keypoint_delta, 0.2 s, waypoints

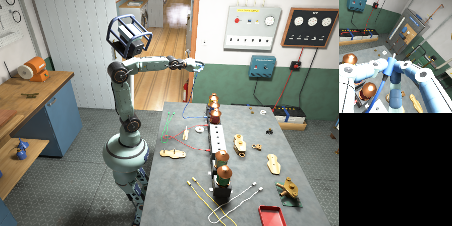R 232 618 1472, 84 28 46, 49 -6 -87, 6, tips 0 -23 145, 7 1 148, -3 2 146. Base. Camera 1196, 1 57 82, 100 -1 0

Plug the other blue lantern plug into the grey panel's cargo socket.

R491508444512494488516492459t500519491i471486477m524486479 B500500500
